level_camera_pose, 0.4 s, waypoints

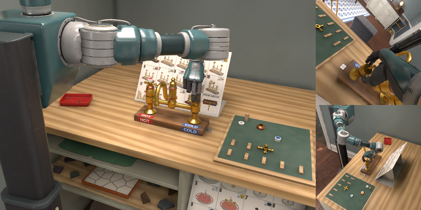R 164 507 1095, 0 100 -1, -22 -1 -98, 42, tips 15 18 124, 24 75 125, 6 75 125, -10 40 66, -22 39 60. Base. Camera 1512, 1 45 89, 100 -2 0
R541627524500600499478499402042t500500500i500500500m500500500r500500500l500500500 B500500500

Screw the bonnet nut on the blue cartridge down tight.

R541627524500600499478499403030t500503500i500491500m500491500
